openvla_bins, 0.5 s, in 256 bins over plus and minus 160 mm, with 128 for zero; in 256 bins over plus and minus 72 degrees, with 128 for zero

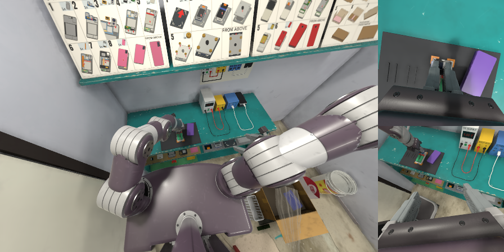R 278 85 656, -43 -7 90, 76 -58 31, 94. L -89 25 1009, -9 15 99, 98 -17 11, 13. Base. Camera 931, 0 -52 -85

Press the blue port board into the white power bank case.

128 128 128 128 128 128 255 131 128 135 128 128 128 1 128 128 128
